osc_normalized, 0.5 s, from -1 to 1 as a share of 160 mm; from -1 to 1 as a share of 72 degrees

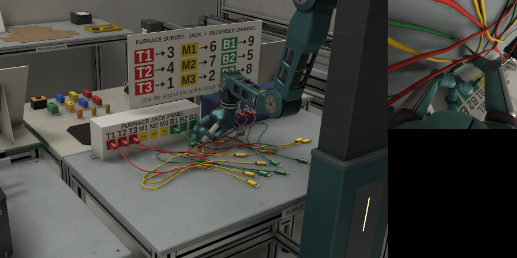R 458 76 7, 17 65 -74, 19 72 67, 47, tips 0 29 107, 28 16 153, -29 17 153. Base. Camera -836 1017 730, 76 -53 -39, -57 -82 3

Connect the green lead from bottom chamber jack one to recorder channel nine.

[-0.013, -0.002, 0.000, 0.001, 0.000, 0.059, 0.37, 0.000, 0.000, 0.000, 0.000, 0.000, 0.000, 0.000, 0.000, 0.000, 0.000, 0.000, 0.000]
